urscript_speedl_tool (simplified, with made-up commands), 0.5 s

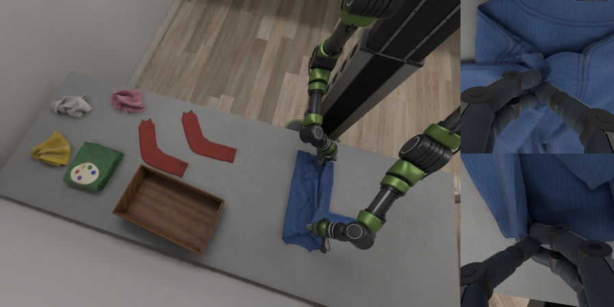R 487 1023 341, 33 94 -9, -84 34 43, 0, tips 0 -6 144, 12 2 146, -12 0 145. L 371 995 6, 0 100 0, -96 0 28, 0, tips 0 7 145, 12 -5 147, -12 -5 147. Base. Camera 1835, 1 94 34, 100 -1 0

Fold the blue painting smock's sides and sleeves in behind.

right: speedl(in_tool([0.000, 0.000, 0.001, 0.00, 0.00, 0.00]), a=5)
right: rq_move(254)
right: set_thumb([0.000, 0.000, 0.000])
right: set_index([0.000, 0.000, 0.000])
right: set_middle([0.000, 0.000, 0.000])
left: speedl(in_tool([0.000, 0.001, 0.000, 0.00, 0.00, 0.00]), a=5)
left: rq_move(255)
left: set_thumb([0.000, 0.000, 0.000])
left: set_index([0.000, 0.000, 0.000])
left: set_middle([0.000, 0.000, 0.000])
set_base([0.000, 0.000, 0.000])
